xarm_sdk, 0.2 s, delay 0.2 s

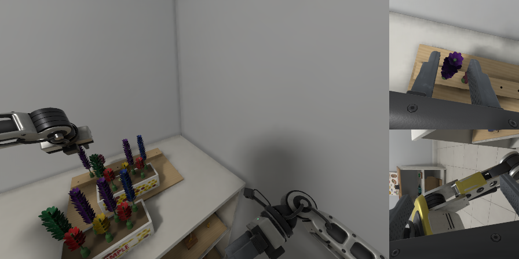R 270 -90 52, -30 85 -43, 50 -24 -83, 110. L 546 419 182, 57 40 -72, 58 -82 0, 36. Base. Camera 132 -2 457, 90 -2 -44, -3 -100 0
right.set_servo_cartesian([270.4, -89.6, 51.5, -117.4, -20.5, 29.9])
right.set_gripper_position(850)
left.set_servo_cartesian([546.2, 419.0, 181.6, -179.6, -44.0, 35.0])
left.set_gripper_position(277)
base.move(0.0, 0.0, 0.0)

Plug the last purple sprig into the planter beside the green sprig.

right.set_servo_cartesian([270.5, -89.7, 51.4, -117.4, -20.6, 30.0])
left.set_servo_cartesian([552.7, 423.6, 171.4, -179.8, -44.2, 35.1])
base.move(-0.2, -0.1, 0.0)
